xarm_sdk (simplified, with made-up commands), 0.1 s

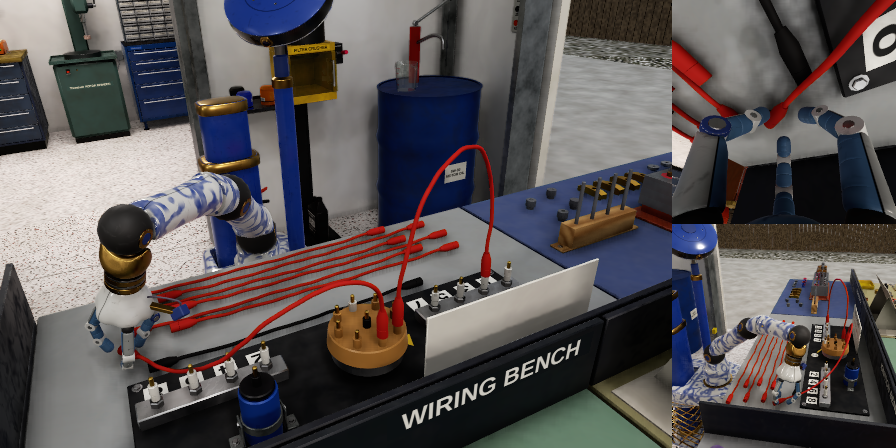R 487 -353 32, -21 -20 -96, 52 -85 6, 38, tips 0 -27 147, 23 14 146, -23 13 146. Base. Camera 1258 -283 592, -82 36 -45, 42 91 -4
arm.set_servo_cartesian([487.3, -352.5, 31.8, 176.2, 16.5, 30.0])
arm.set_gripper_position(227)
arm.move_thumb(0.0, -27.0, 146.8)
arm.move_index(23.3, 13.6, 146.4)
arm.move_middle(-23.3, 13.2, 146.3)
base.move(0.0, 0.0, 0.0)

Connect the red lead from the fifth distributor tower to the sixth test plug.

arm.set_servo_cartesian([486.5, -356.7, 23.3, 176.1, 16.5, 30.0])
arm.set_gripper_position(224)
arm.move_thumb(0.0, -27.0, 146.4)
arm.move_index(23.5, 13.6, 146.3)
arm.move_middle(-22.5, 13.5, 146.2)
base.move(0.1, 0.0, 0.0)
